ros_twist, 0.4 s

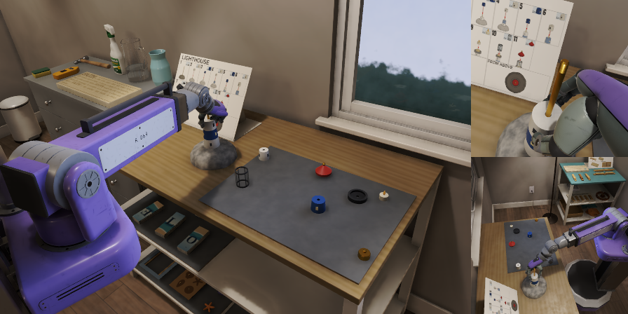R 598 355 954, -6 45 -89, 99 13 0, 40, tips 15 18 122, 24 72 123, 6 74 123, -8 29 65, -16 31 56. Camera 23 -703 1565, 45 71 -54, 81 -58 -9

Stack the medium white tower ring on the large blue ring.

twist: {linear: {x: 0.001, y: -0.001, z: -0.004}, angular: {x: 0.00, y: 0.00, z: 0.00}}
gripper: {position: 0.042}
thumb: {thumb_x: -0.003, thumb_y: -0.037, thumb_z: 0.007}
index: {index_x: 0.002, index_y: 0.018, index_z: 0.002}
middle: {middle_x: 0.000, middle_y: 0.024, middle_z: 0.005}
ring: {ring_x: -0.001, ring_y: 0.000, ring_z: 0.005}
little: {little_x: 0.000, little_y: -0.001, little_z: -0.004}
